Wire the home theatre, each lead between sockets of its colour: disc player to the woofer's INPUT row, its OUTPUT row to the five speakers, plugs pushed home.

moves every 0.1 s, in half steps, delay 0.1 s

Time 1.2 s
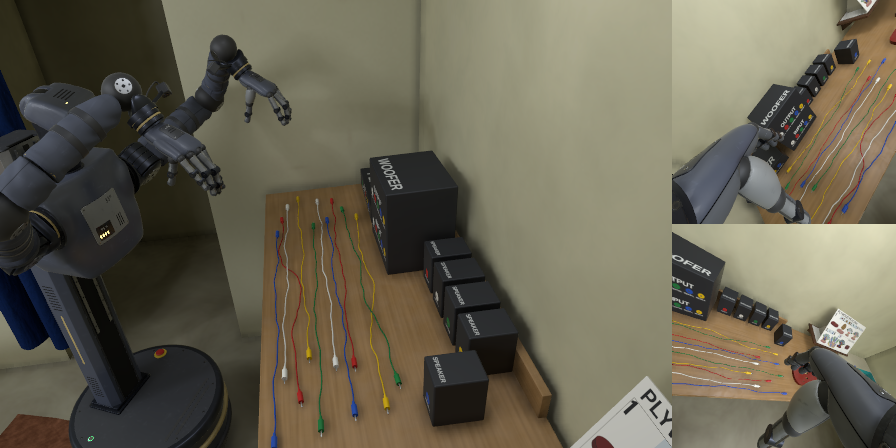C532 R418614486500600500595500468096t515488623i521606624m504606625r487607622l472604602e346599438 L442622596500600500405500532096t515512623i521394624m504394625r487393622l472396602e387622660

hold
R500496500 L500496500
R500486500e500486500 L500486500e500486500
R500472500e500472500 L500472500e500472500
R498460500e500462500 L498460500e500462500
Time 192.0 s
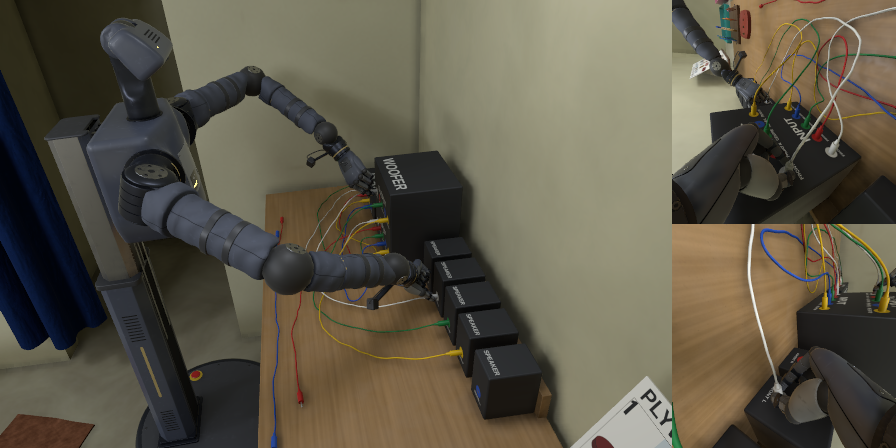C532 R547716505571570502477520595000t519538624i516558626m507545563r490543556l478542551e469637437 L515684596568571518495480598000t515463624i516441625m507454562r490457555l477458550e426609653

R498500500
R498500500t501519493i504479492 Lt502492498i500509497
Rt501500500i500500501 Lt499500500i501500500
Rt500499500i499501500 Lt500501500i501499500
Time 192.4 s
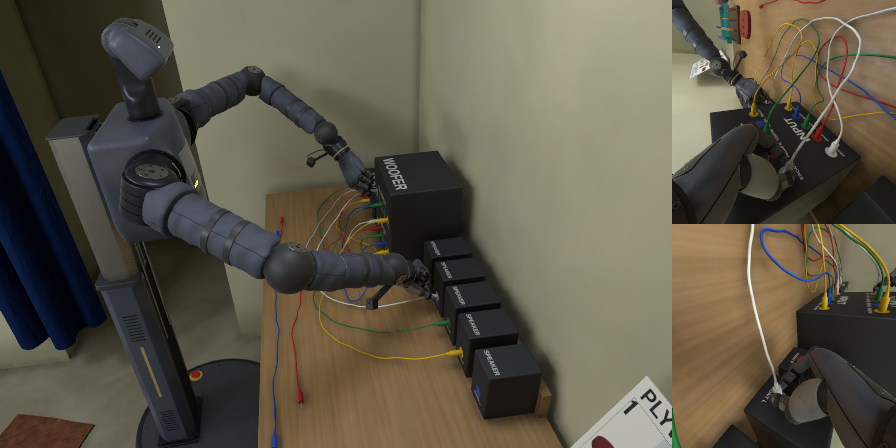C532 R547716505571570502477520595000t519537624i519559627m507545563r490543556l478542551e469636436 L515684597568571518495480598001t515463624i516440625m507454563r490457556l477458550e426609654

Rt500498500i496502499 Lt500503500i500498500
Rt500497499i499503498 L500500500t500504500i499498500
Rt500493500i499507499m500500502r500499502l500499501 Lt500506500i499496500m500501503r500501502l501501502
Rt498493500i499506499m500498506r500500504l500500503 Lt500505500m500502507r500502504l500501502
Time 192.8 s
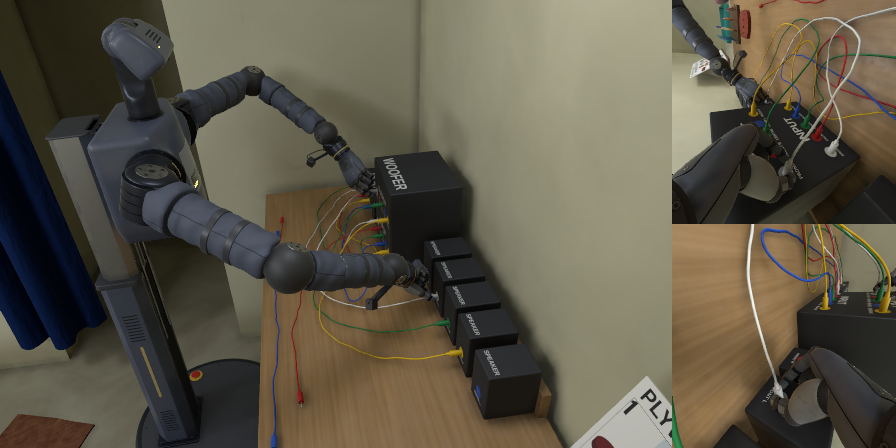C532 R547716505571570502477521595004t519534624i516562626m507545563r490543556l478542551e469636436 L515684597567572518495480598006t515467624i516437626m507454563r490457556l477458550e426609654

Rt497495501i499503500m500499505r500499504l500499504 Lt500504500m500503505r500501503l501502504
Ri500499500m499499507l501497504 Li499500500m500503505r500501506l501502506
Rt498500500m499500505r500497504l501498505 Lm499501504l501501503
R496494499m499500505r500498504 L496492499m499500502r500500504l500500502
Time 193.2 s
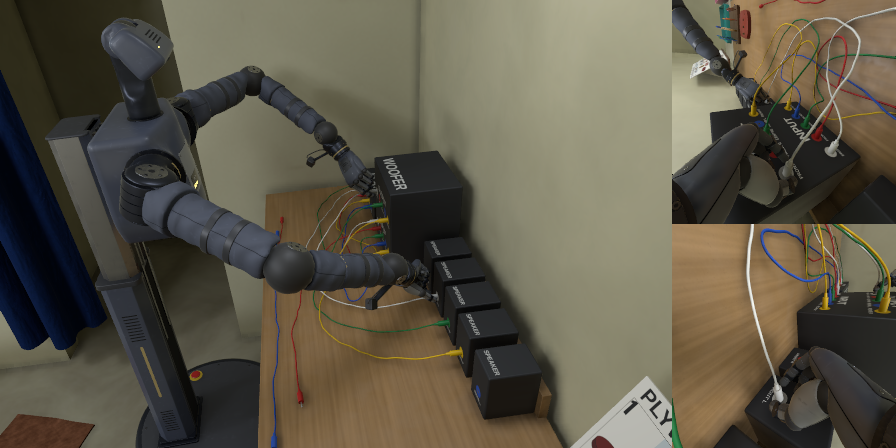C532 R547716505571570502477521595012t516528625i515566626m506544570r490542561l478539556e469636436 L515684597568572518495480598010t515471624i515434626m507458570r490459562l478460556e426609654

R490482498m500500502r500499504 L490480498m500500502r500500502l500500502
R490478498m500500502l500500501e507466493 L490478498m500499502r500500502
R494486499r500500502e514464504 L494488499
Re513466510 Ll501500501
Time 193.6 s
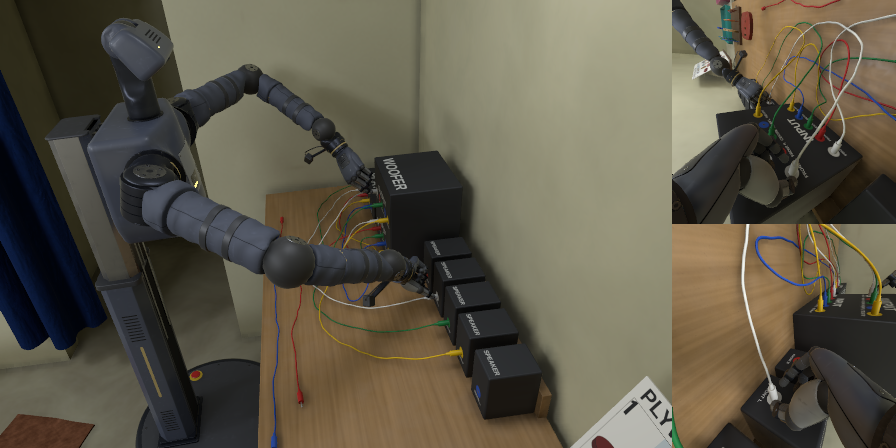C532 R545713505571570502477521595011t515529624i515566626m506543573r490540565l478539559e470632435 L513681597568571518495480598010t515471624i515434626m507458572r490459565l478460558e424608655

Rl501500501e514474514 Lm500499501r500501501
Re512476514 Lm500499501l501500501
Re508478511
Re508482511
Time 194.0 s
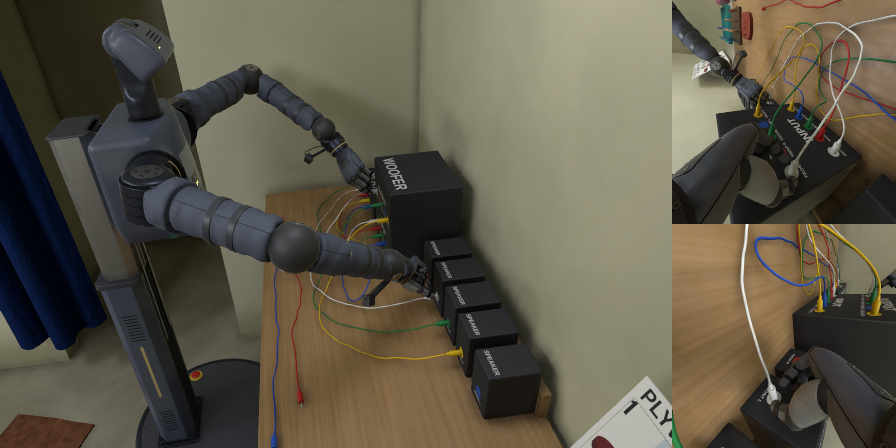C532 R545713505571570502477520595011t515529624i515566626m506543574r490540566l479539560e472625438 L513681597567572518495480598011t515471624i515435626m506457574r490460566l479460559e424608655

Re507488509
Re507490509
Re505486509
hold
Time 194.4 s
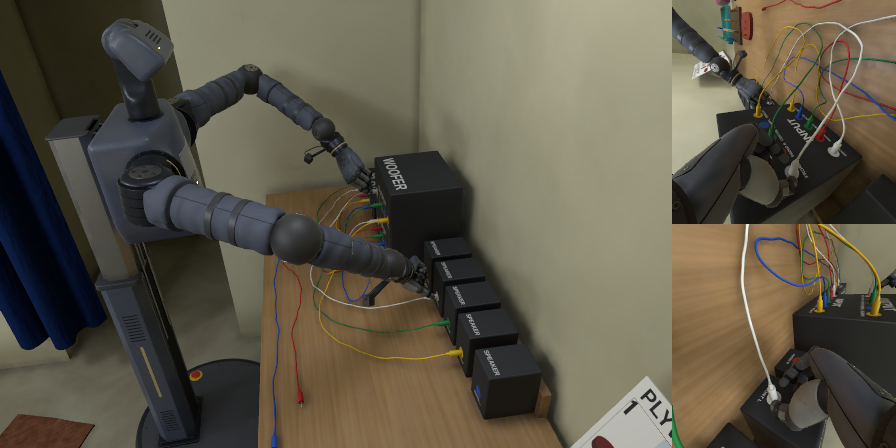C532 R545713505571570502477521595011t515529624i515566626m506543574r490540566l479539560e474622440 L513681597568572518495480598011t515471624i515435626m506457574r490460566l479460559e424608655

Re503490507
hold
Re503488507
hold
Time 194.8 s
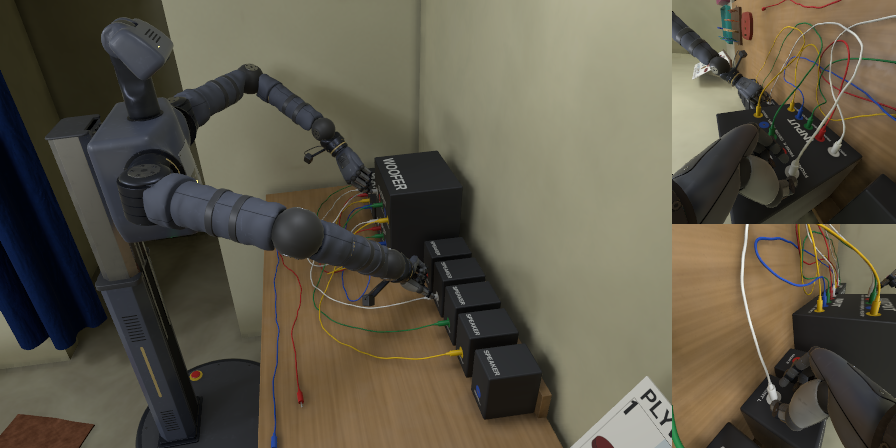C532 R545713505571570502477521595011t515529624i515566626m506543574r490540566l479539560e474620441 L513681597568572518495480598011t515471624i515435626m506457574r490460566l479460559e424607655

Re505490509
hold
Re505490509
Rt500501500i500498500 Li500503500
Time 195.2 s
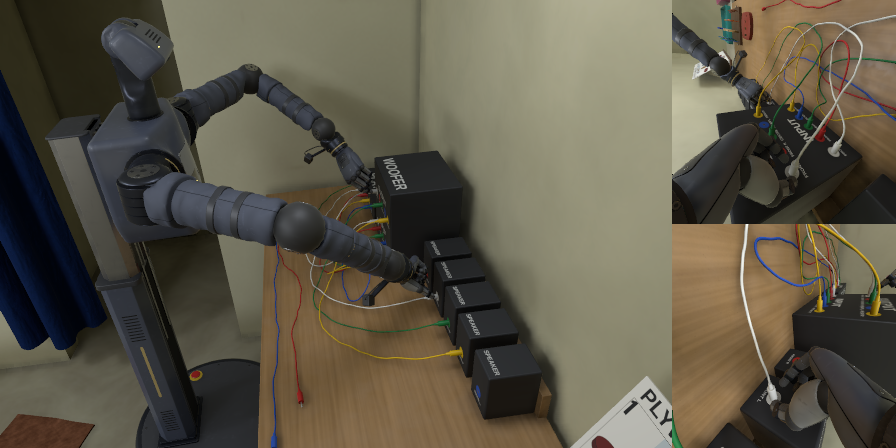C532 R545713505571570502477521595011t515529624i515566626m506543574r490540566l479539560e475619443 L513681597568572518495480598011t515471624i515435626m506457574r490460566l479460559e424607655

R488492496502504500500t500504500i500495499 L492488501500496500500t501497500i501506499
R474480488502508500500t499500500i500498500 L477472503500492498500t500501501i500502500
R455476475502516498500t500505499i501493498r500500499l500500499 L458470508498486498500t501496499i501505498
R440478466503524496500t500499500i500500501r499500500l500500499e449528411 L441478513496478497500t501487497i502513496m500500498r500500497l500500498
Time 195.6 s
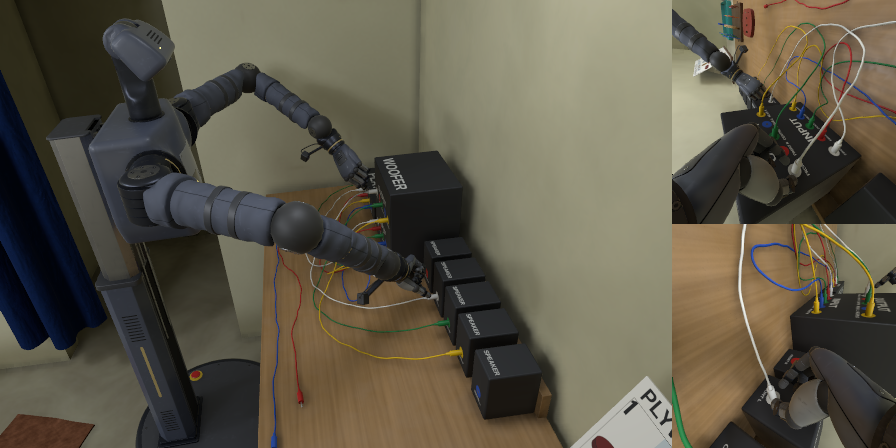C532 R542710503571570499481520596007t515530624i515562625m506544574r490540566l479539560e474617440 L510678597567571521491480598008t515471624i516438625m506456574r490460566l479460559e421607656

R432486459505530497500t501506499i501495499r500500499 L432494518496470497500t500498500i500499500m500500501r500499500l500501500
R434490453505534497500t500499501i500503501r500501500 L432506522499466496500m500500501
R437494452505536497500r500500501l500500501 L435516524499464496500r500500501
R439494452505536497500i499503501r500500501 L439520525497462493500l500500501
